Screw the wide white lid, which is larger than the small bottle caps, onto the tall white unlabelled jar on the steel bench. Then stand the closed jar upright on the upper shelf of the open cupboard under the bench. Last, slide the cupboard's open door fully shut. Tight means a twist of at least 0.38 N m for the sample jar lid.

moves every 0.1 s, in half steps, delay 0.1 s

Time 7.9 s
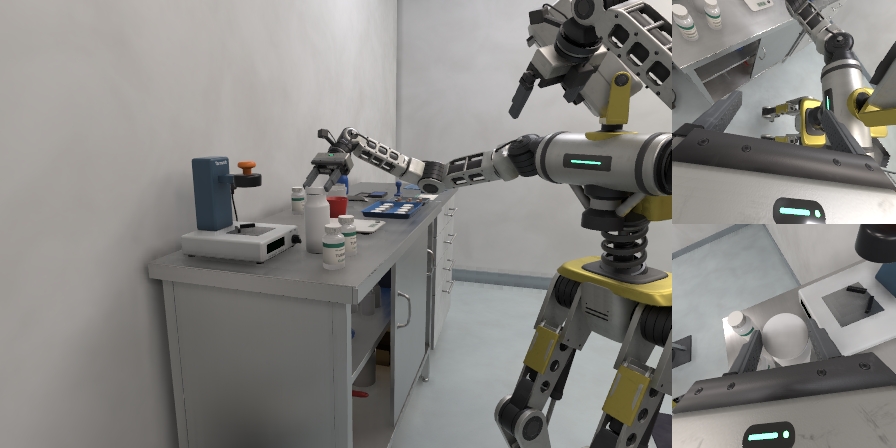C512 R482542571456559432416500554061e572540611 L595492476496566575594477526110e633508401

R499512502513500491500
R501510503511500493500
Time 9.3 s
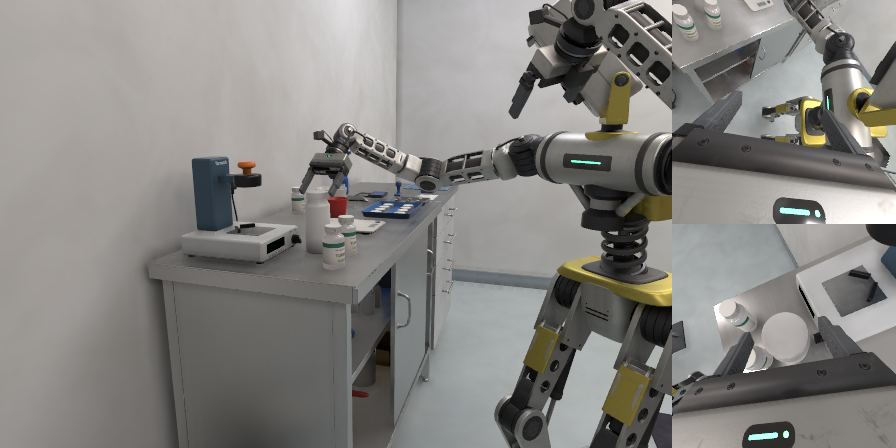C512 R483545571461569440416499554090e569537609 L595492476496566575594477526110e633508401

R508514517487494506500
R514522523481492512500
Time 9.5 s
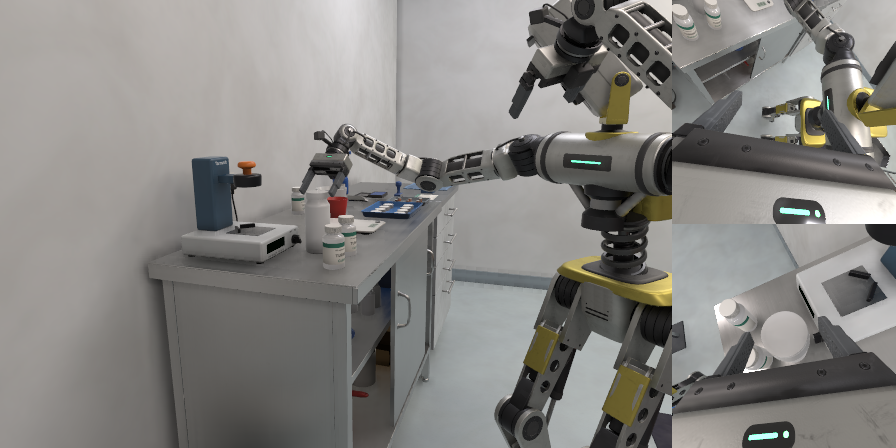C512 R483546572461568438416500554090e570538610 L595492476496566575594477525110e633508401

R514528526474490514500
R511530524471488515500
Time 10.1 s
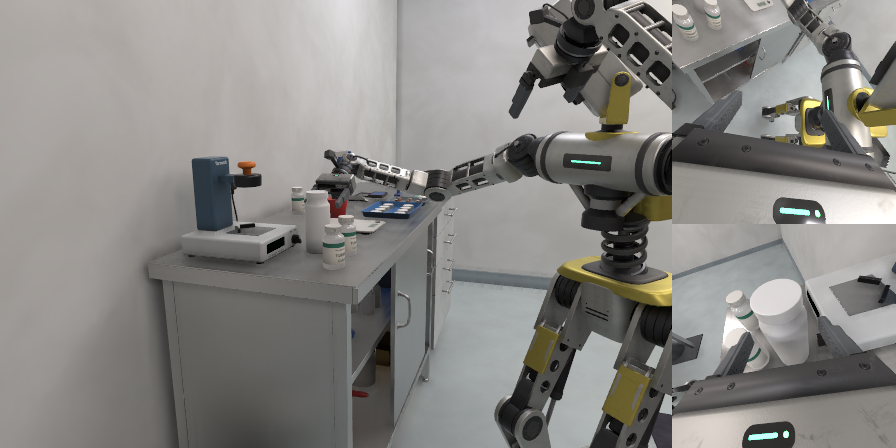C512 R486555577461541417409500542090e577548613 L595492476496566575594477526110e633508401

R484532462480490509500
R485524460488494504500
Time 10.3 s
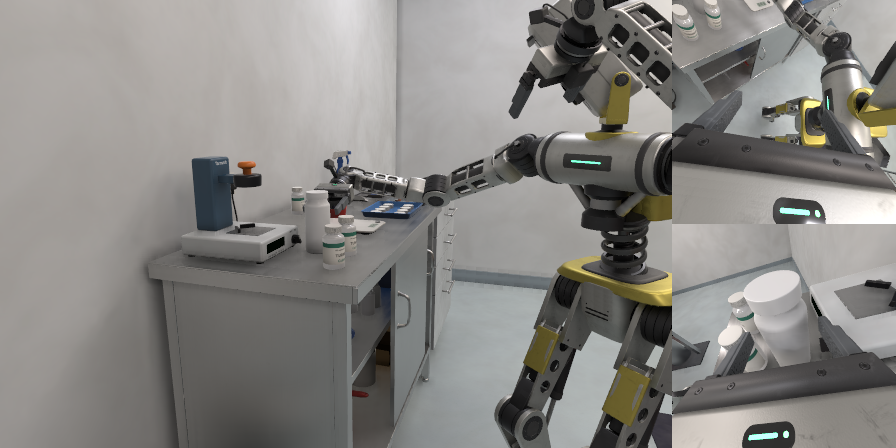C512 R484559575464530412408500538090e575551609 L595492476496566575594477526110e633508401

R487516468494498501500
R492508483
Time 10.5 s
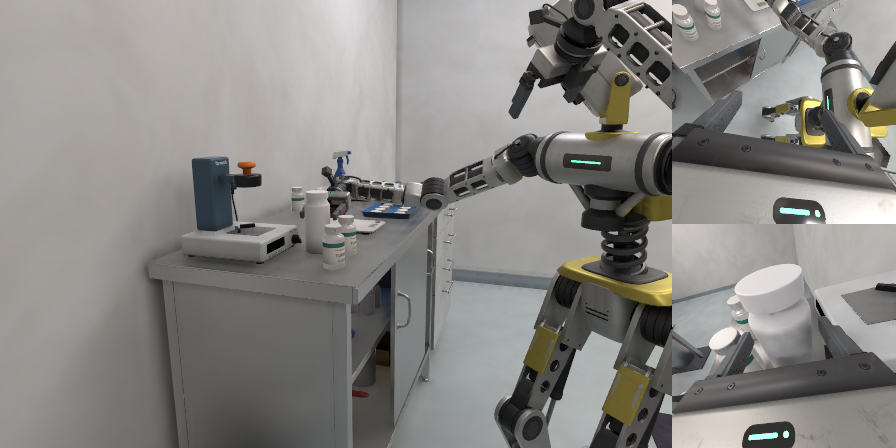C512 R483562571466525409407500536090e572552604 L595492476496566575594477526110e633508401

hold
hold
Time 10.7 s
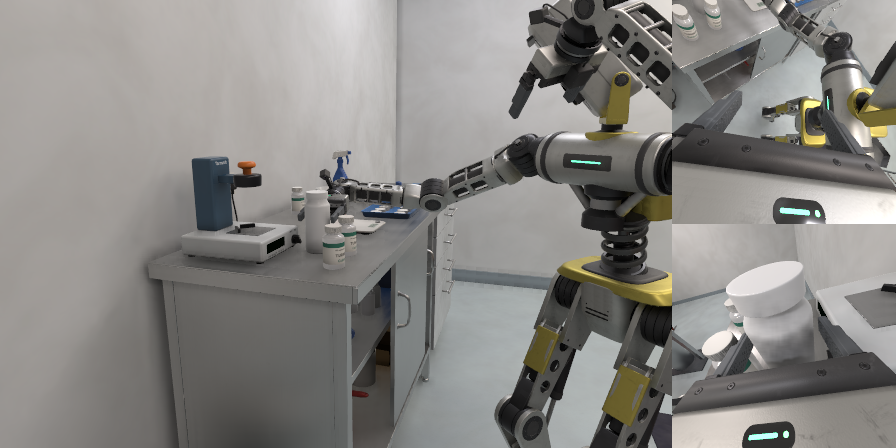C512 R482563568466524409406500535090e571553603 L595492476496566575594477526110e633508401

hold
R500500500500500500466
hold
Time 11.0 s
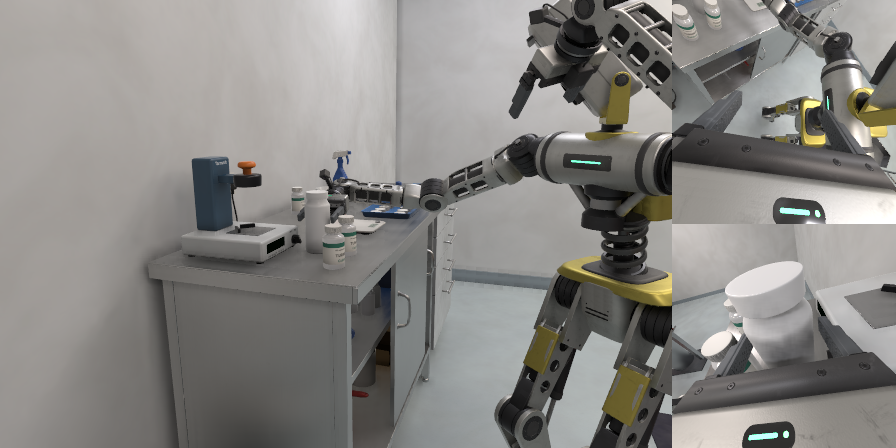C512 R482563568466524409407500536090e571553603 L595492476496566575594477526110e633508401

hold
hold
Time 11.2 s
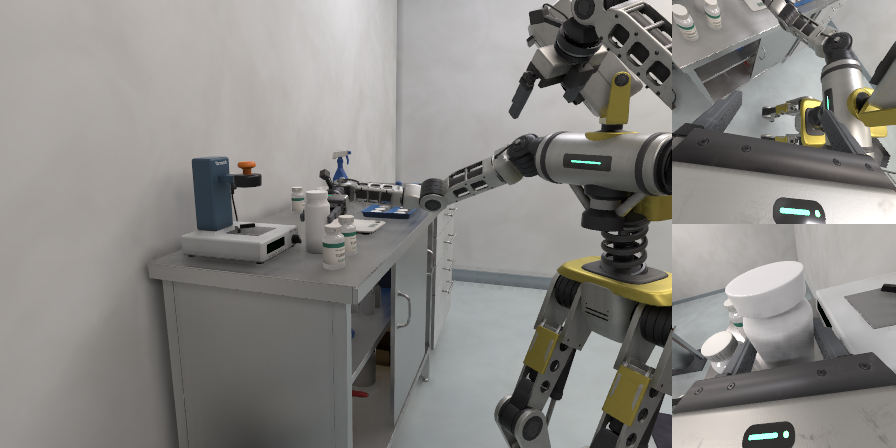C512 R482563568466524409407500536070e571553603 L595492476496566575594477526110e633508401

R502488501 L499504502498496499500
R502470504 L495510504496490495500
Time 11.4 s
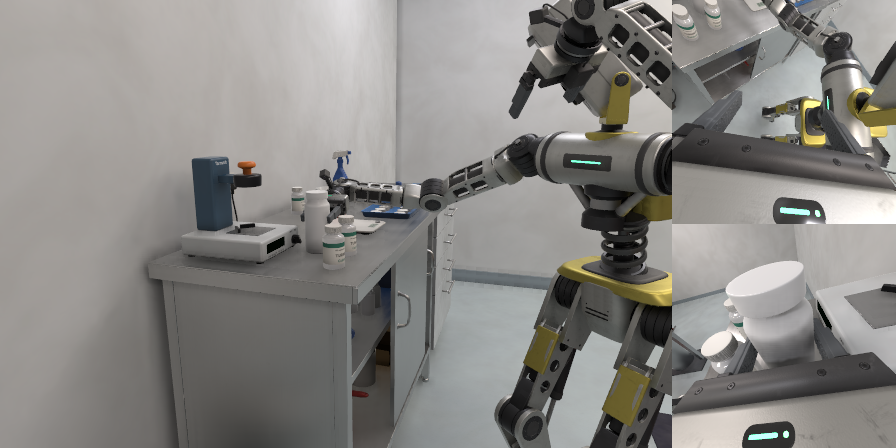C512 R482563568466524409407500536070e571553603 L595492476496566575594477526110e633508401

R502444504 L491518506492484490500
R502420497500498500500 L487526509489478488500
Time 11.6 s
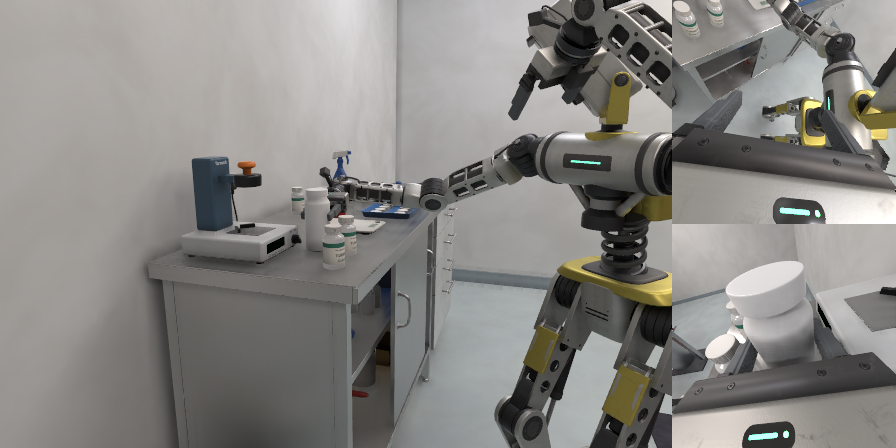C512 R482560569466524409407500536070e571552604 L595493477495567574592476529110e633507401

R502408482500496500500 L485532509488474485496
R503406466500496500500 L485534509488470485500
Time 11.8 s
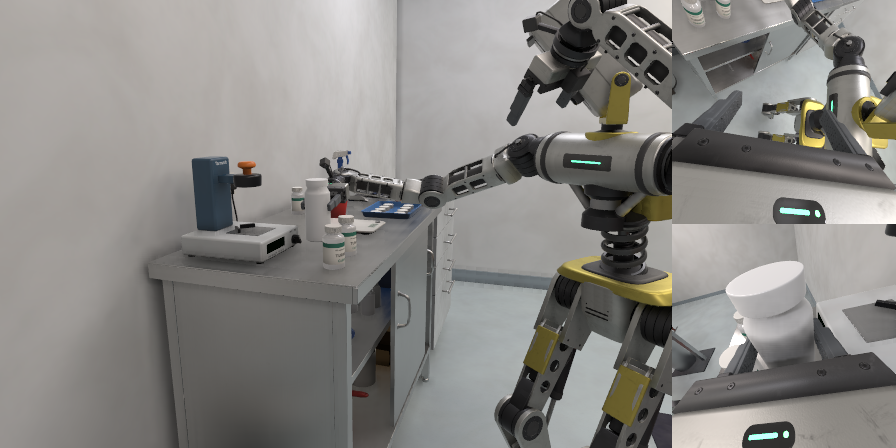C512 R482552569466524409406500535070e571549605 L593495478492571570589473537110e633506401

R513418446499492502500 L485534509488468485500
R533436433499486502500e495502490 L485532509488468485500
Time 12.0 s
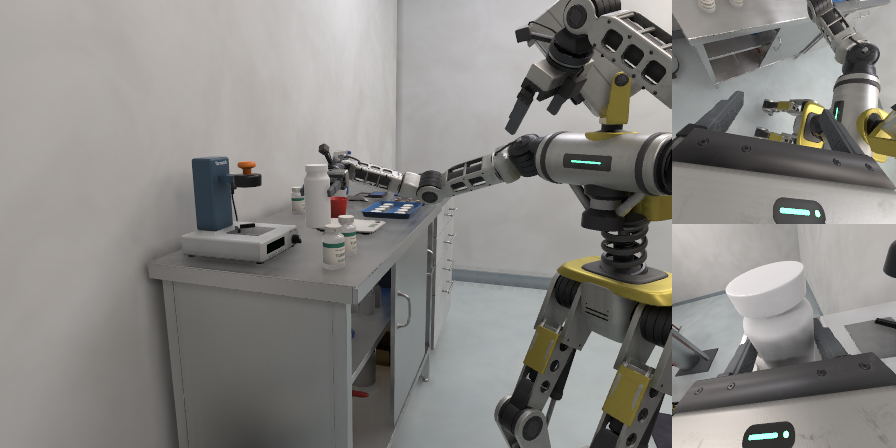C512 R482542565468525409406500534070e569546605 L592499479489574566582470548106e634505401

R554456426500480500500 L485532509489470484497
R570474424500476500500 L485534509489470484500
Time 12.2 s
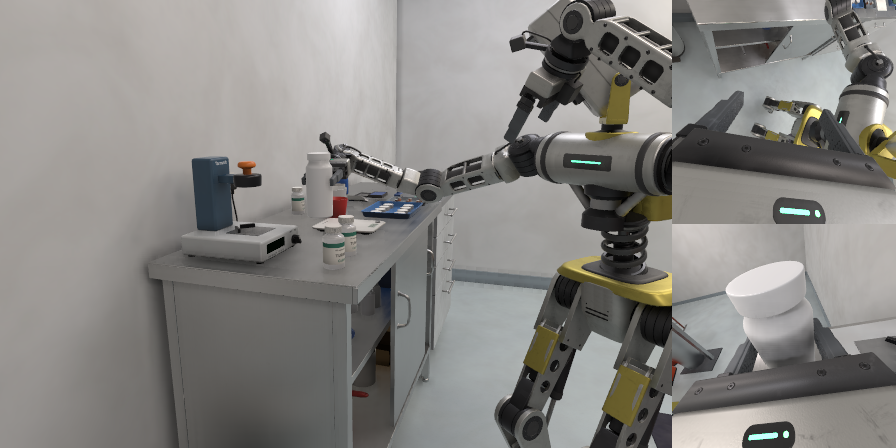C512 R486534558472524407404500529070e569546604 L590503480485578561574468559106e634504401

R579486427498474499500 L485532509490470486500
R586494432498472499500 L486532510490468486500
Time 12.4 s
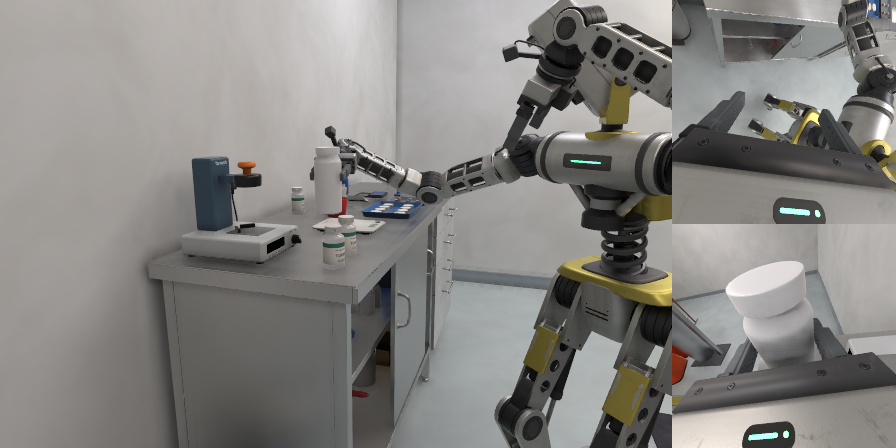C512 R493531550480525405402500521070e570548604 L588507481484581556564466568103e633502402

R587504434500474500500 L486532510491468485497
R587514437500476500500 L486530510490468486500
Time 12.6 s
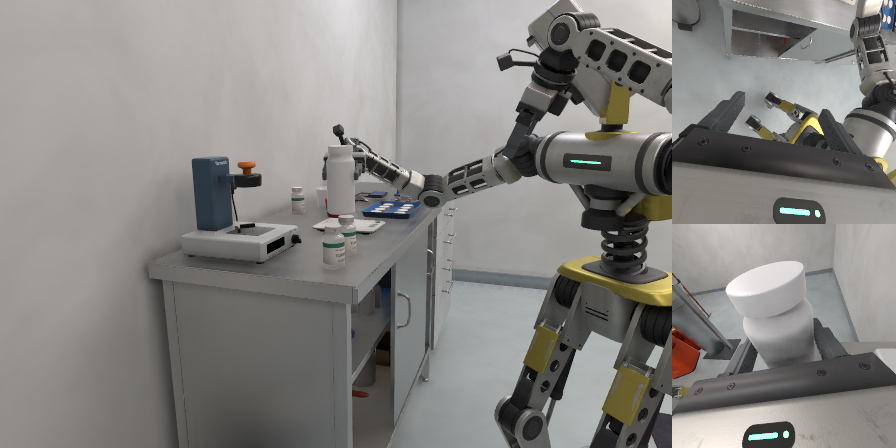C512 R502530542490524404401500511070e571550605 L587510482482584550554465577103e632500403

R586522439498478499500 L486530508490468486500
R584530439499480502500 L487530509490468486500
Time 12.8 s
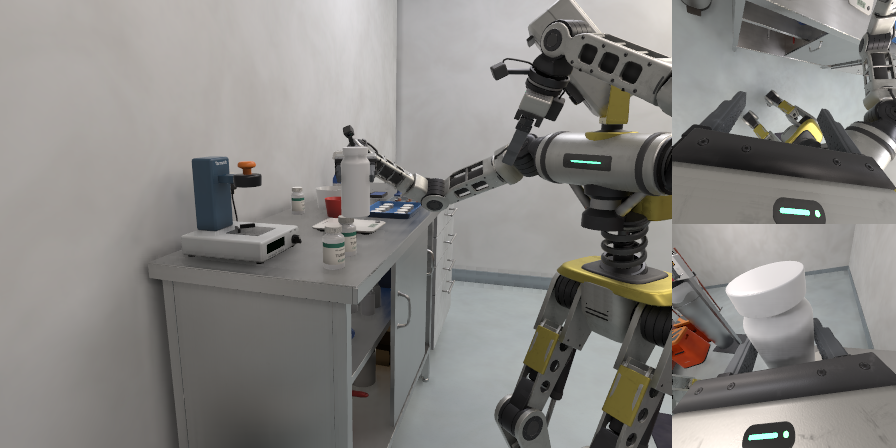C512 R512532535498525403400500502070e573554605 L585513483481587545542466584100e631499405

R580538442500484500500e527542496 L487532509492468486497
R578544445500486500500 L486532510492468486500
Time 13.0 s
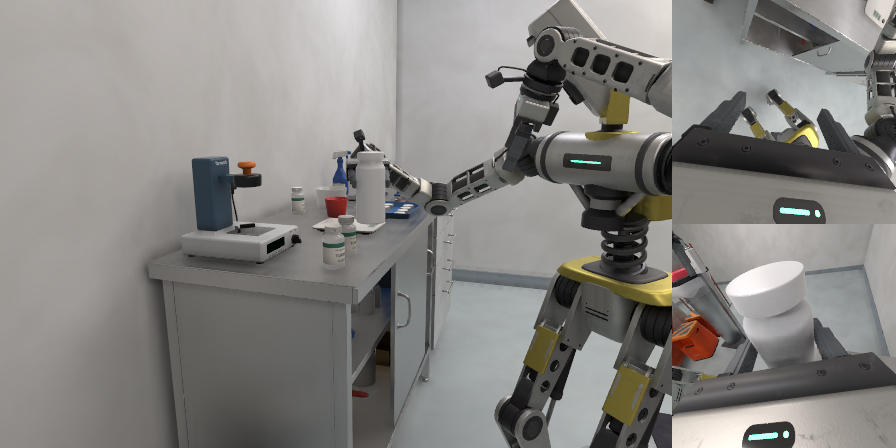C512 R521535528505524403400500495070e576557605 L584517484481590539530467590100e629497407

R578546445500488500500 L486530510491468487500
R575550446500488500500 L487530509491468487500
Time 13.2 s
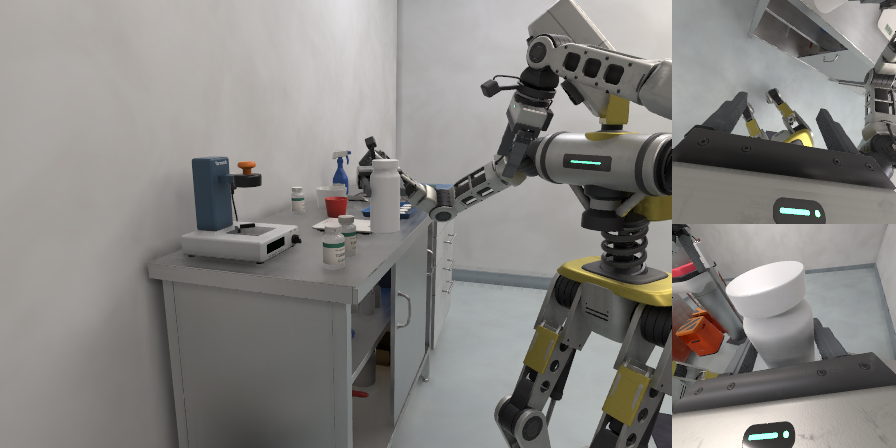C512 R529540522510524404401500490070e579562605 L582520485481592534517468593097e628496408

R574554447500490500500 L487530509491468487497
R571556448500492500500 L487530509491468487500
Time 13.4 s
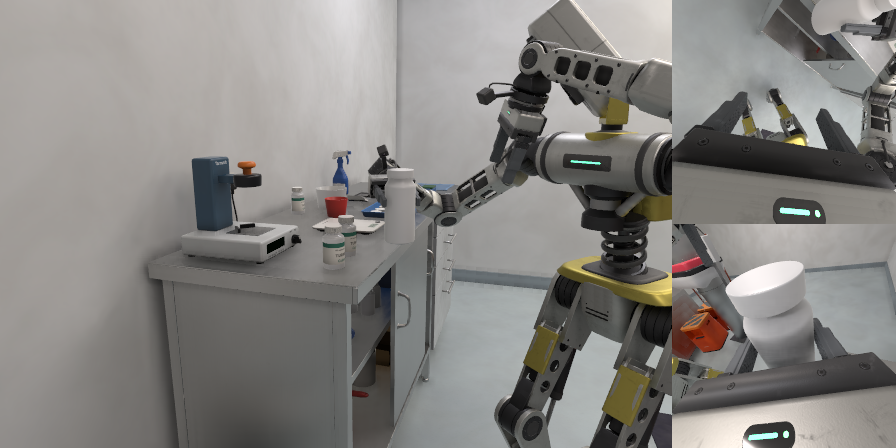C512 R538545516514524404401500485070e583566604 L581524486482594529504471596097e626494411

R571556448500492500500 L488528511491468487500
R570558450500492500500 L489528510491466487500
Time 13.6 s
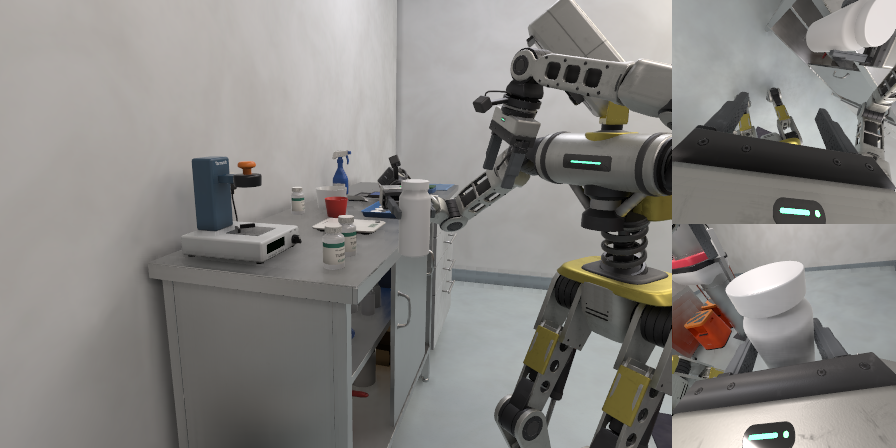C512 R546551510517524405402500482070e586570604 L579527487483596524491474596094e624493414

R569560451500494500500 L489530510491466487500
R569562451500494500500 L488528511491468487500
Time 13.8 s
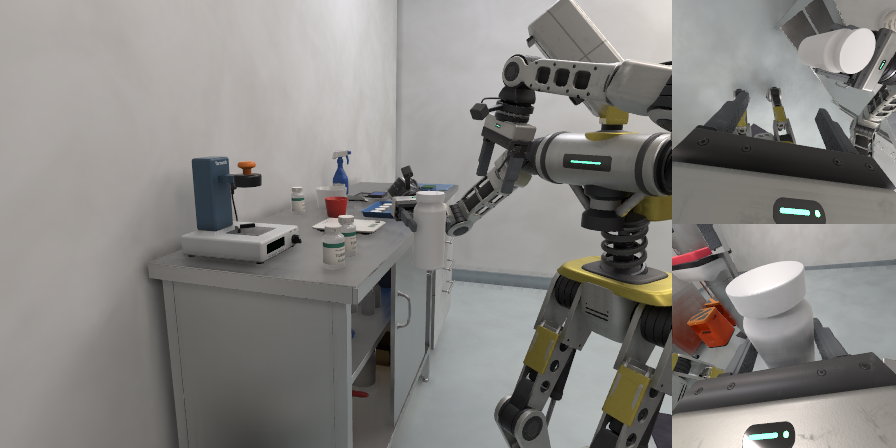C512 R553557504520524405402500480070e590573603 L578530488485597519477478595094e621491417

R568562453 L488528511493468489497
R564560455500496500500 L488528511492466490500
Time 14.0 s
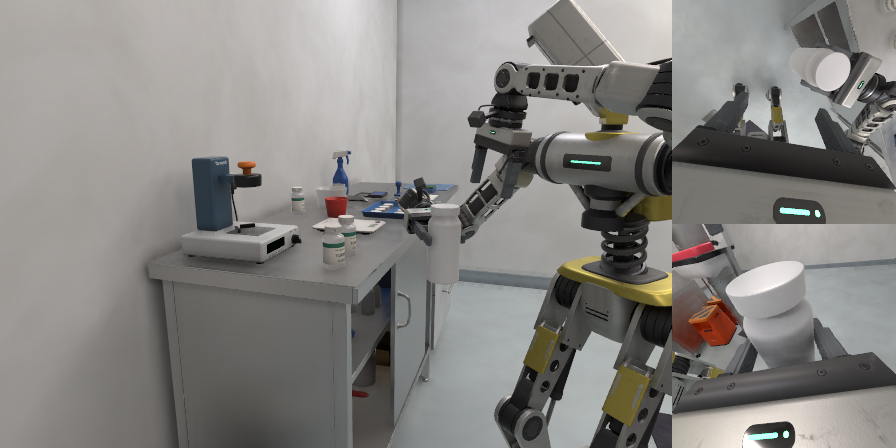C512 R561564499522524405403500478070e594577601 L577533489488598514465483592094e619491420

R553550461 L488530511492466490500e481490533
R539536473500498500500 L488530511493466489500e482492531
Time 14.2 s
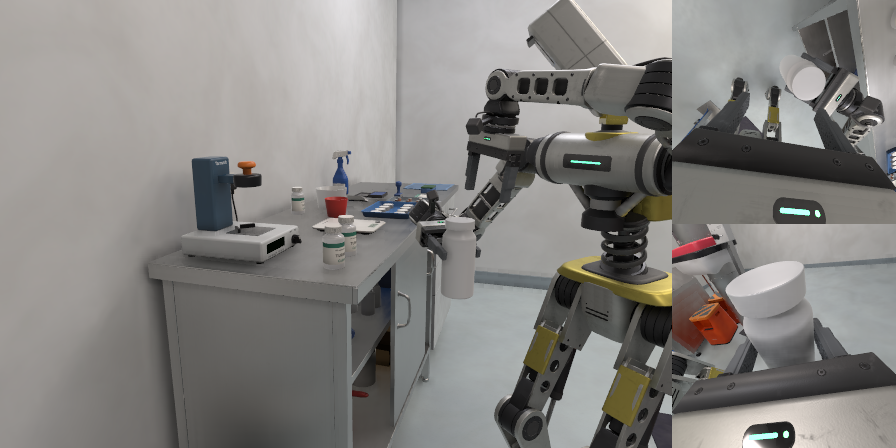C512 R568571494523524406403500476070e598580600 L576536490491599509452487587091e617490423

R522522483 L491532511493466489500
R509510494 L492534509494466491500
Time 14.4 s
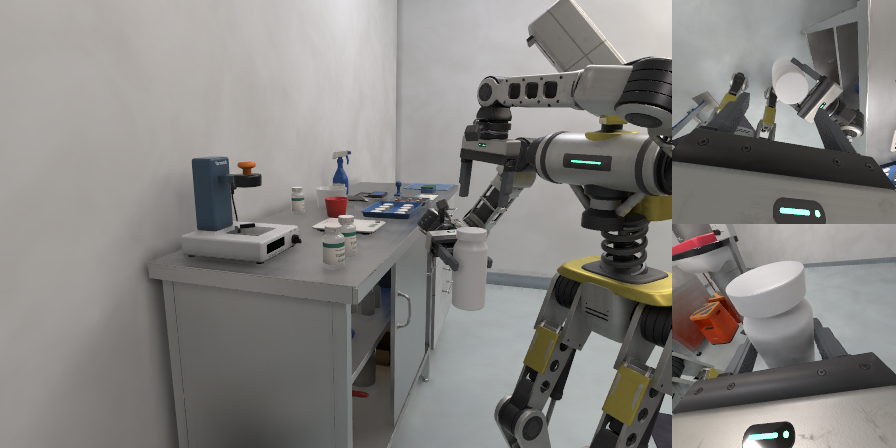C512 R572575491524524406403500476070e600582599 L574540492494600506441492580091e615489427

L493538507495466492500
L496544507496466495500
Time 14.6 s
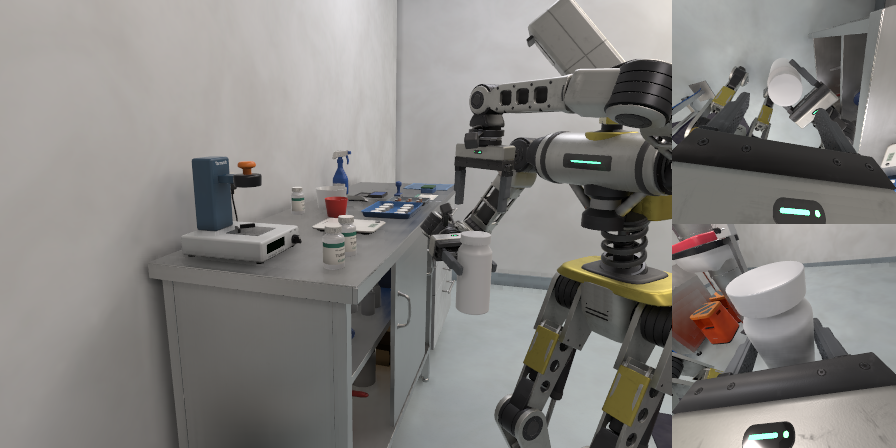C512 R574576490524524406403500475070e601582598 L573543493497600502431496572091e613489430

L497550505498468496497
L499556502498470499500
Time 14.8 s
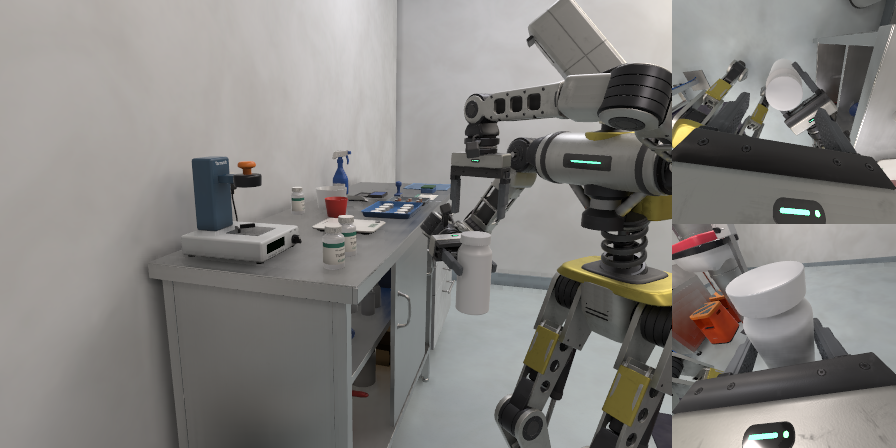C512 R574576490524524406403500475070e601582598 L573548493499600501422499562091e611490432

L500554500500476500500
L500546500500484500500
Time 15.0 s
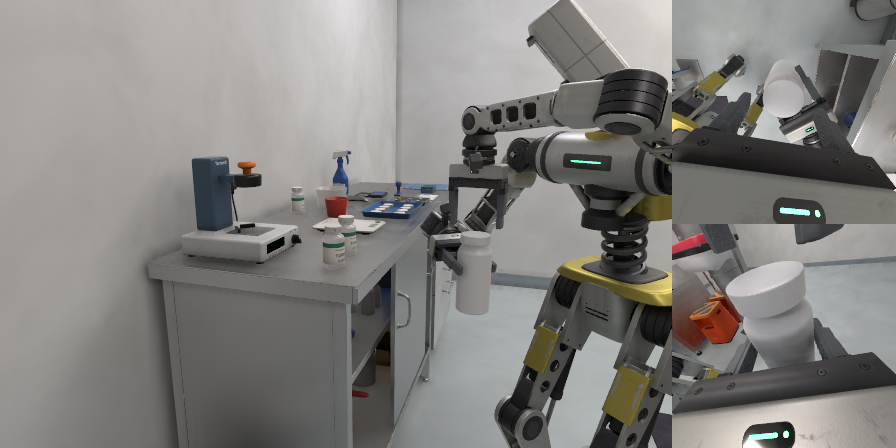C512 R574576490524524406403500475070e601582598 L573554494500600500415500553088e610492432

L500532500500490500500
hold
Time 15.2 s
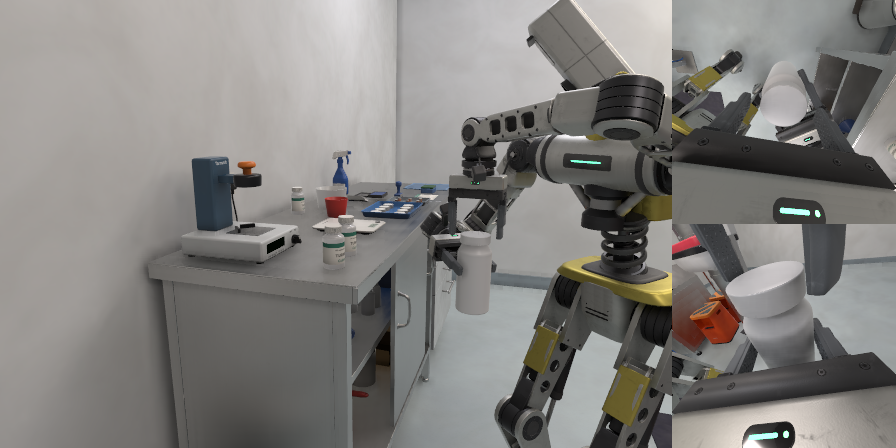C512 R574576490524524406403500475070e601582598 L572560494500600500412500547088e609494432

L500502500500500500497
L500498500500500500497
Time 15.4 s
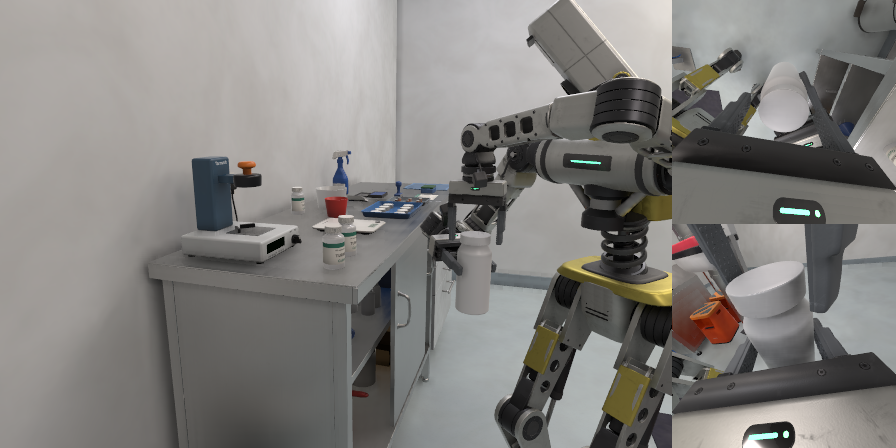C512 R574576490524524406403500475070e601582598 L572561494500600500411500545088e609495432

hold
hold
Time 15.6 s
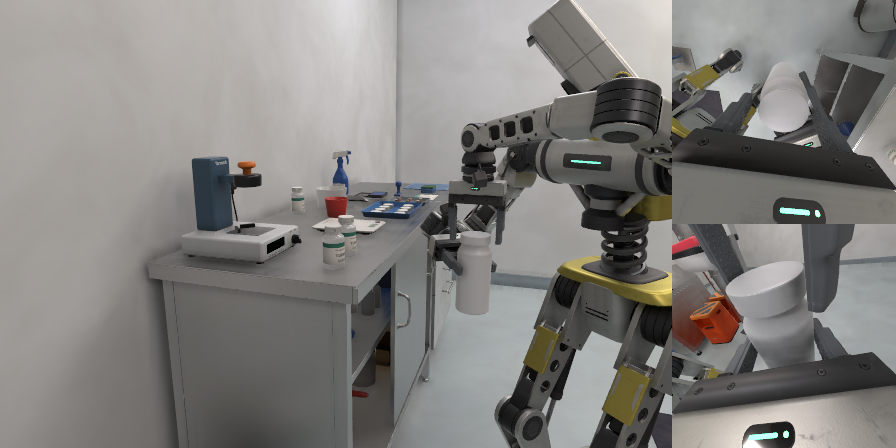C512 R574576490524524406403500475070e601582598 L572561494500600500411500545085e609495433

hold
L500500500500500500461
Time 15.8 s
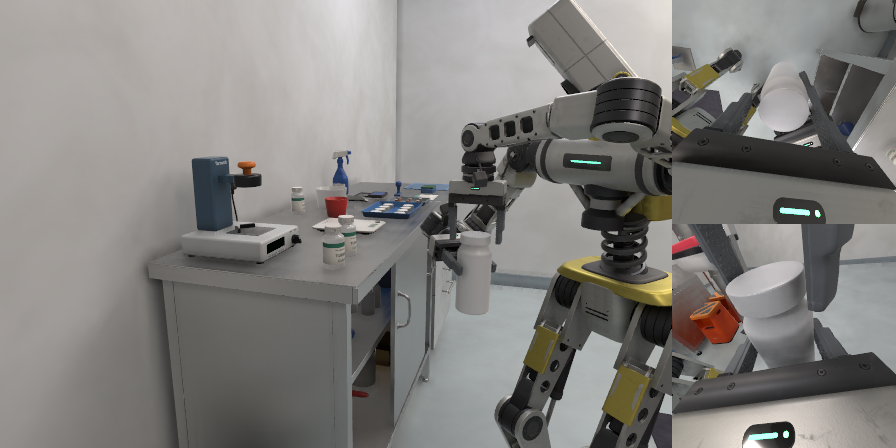C512 R574576490524524406403500475070e601582598 L572561494500600500411500545085e609495433

hold
hold
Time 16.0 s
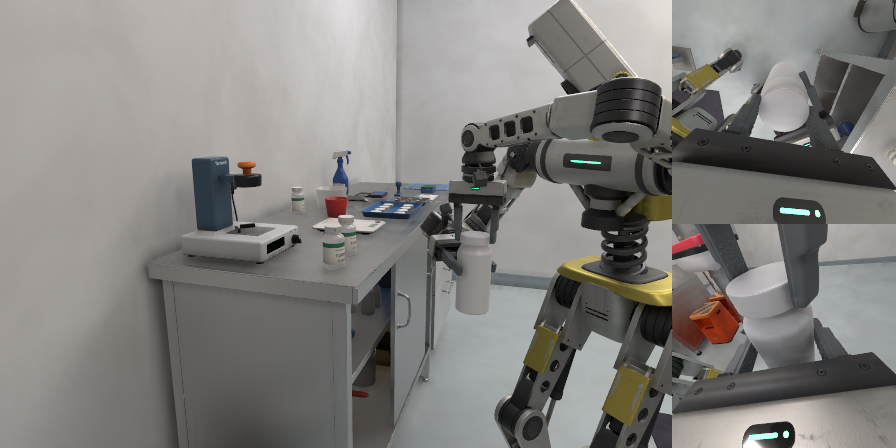C512 R574576490524524406403500475070e601582598 L572561494500600500411500545061e609495433

hold
L500500500500508500500
L500500500500524500500
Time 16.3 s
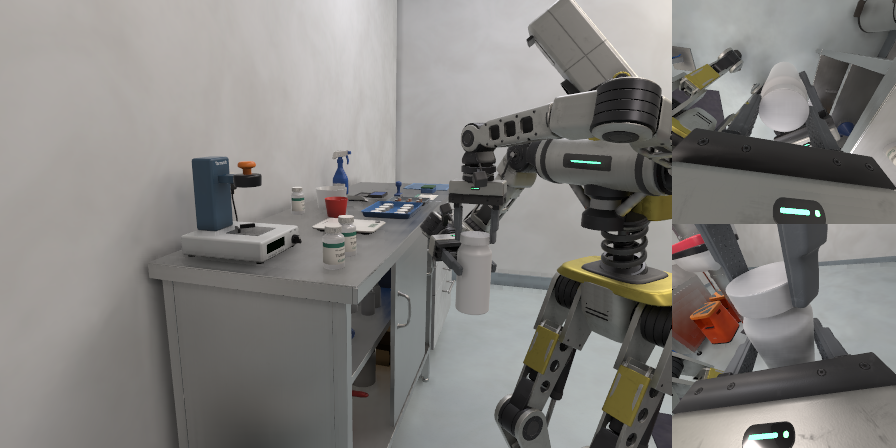C512 R574576490524524406403500475070e601582598 L572561494500600500411500545061e609495433

L498500499500550500500
R500500500500498500500 L498500499500582500500
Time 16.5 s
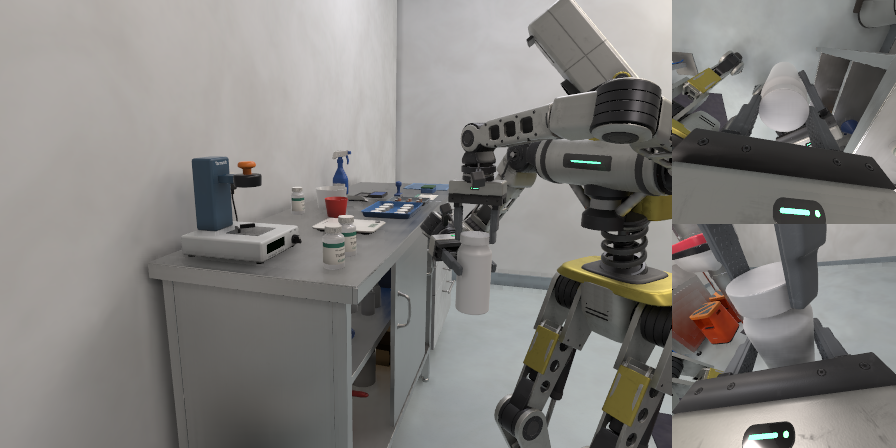C512 R574576490524524406403500476070e601582598 L572561494500600500415500552061e609495432

L500500500502602501500
L500500500502610501500
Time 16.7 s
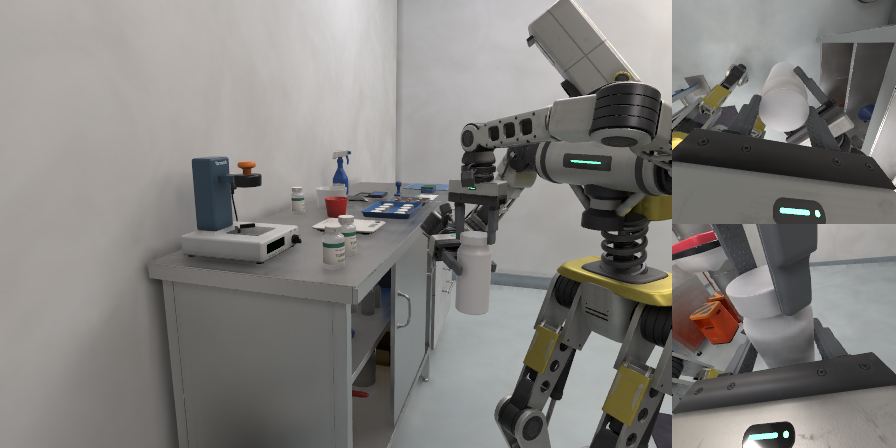C512 R573576490524524406403500475070e601582598 L572561494500600500433500574061e608497432

L500500500500612500500
L500500500500610500500
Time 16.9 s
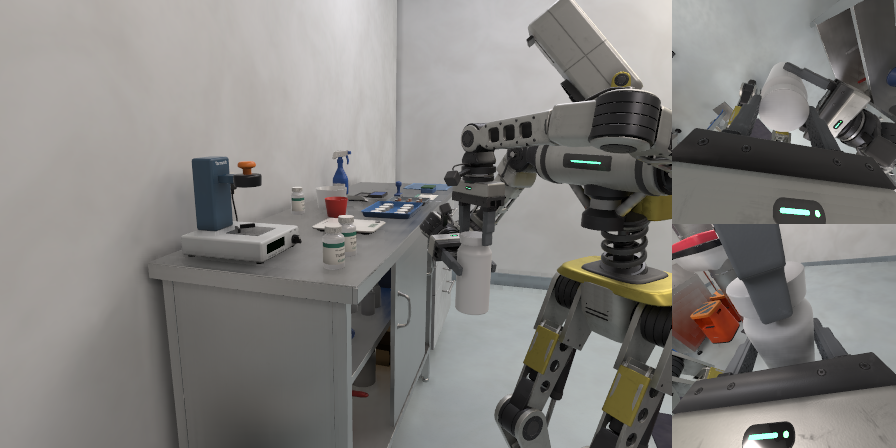C512 R573576490524524406403500475070e601582598 L572561494500600500468500595061e608499431

L500500500500610500500
L500500500500610500500
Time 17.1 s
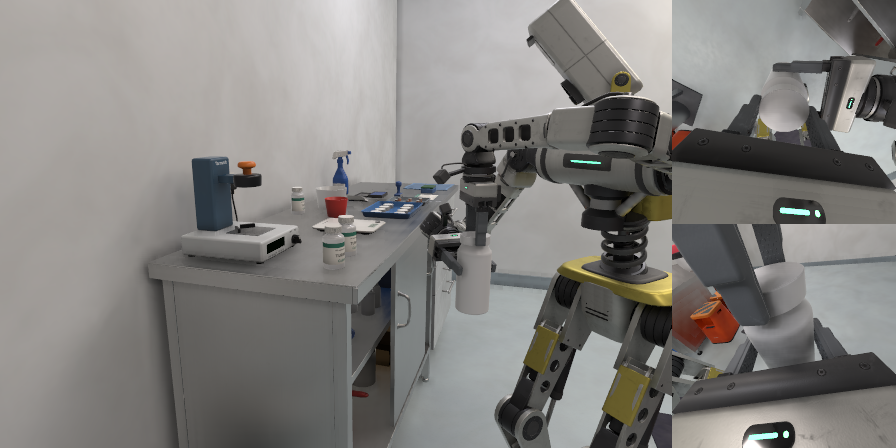C512 R573576490524524406403500475070e601582598 L572561494500600500509500600061e607502431

L500500500501610498500
L500500500501610498500
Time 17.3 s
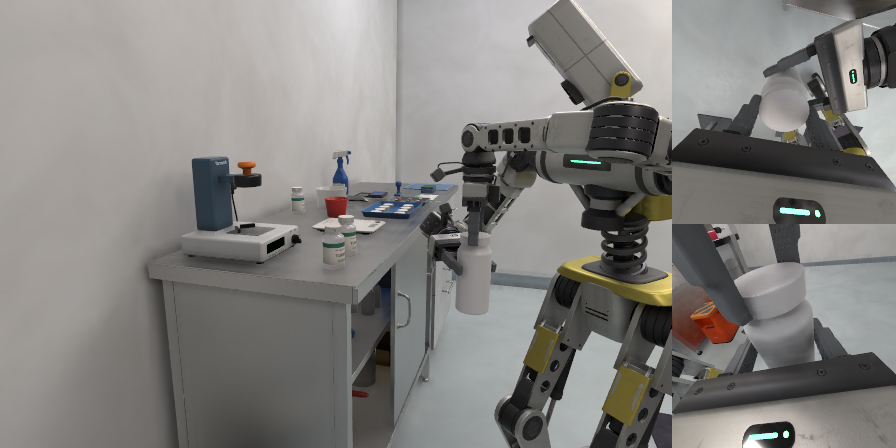C512 R573576490524524406403500475070e601582598 L572561494500600500548501588061e607503431

L500498500500610500500
L500498500500610500500
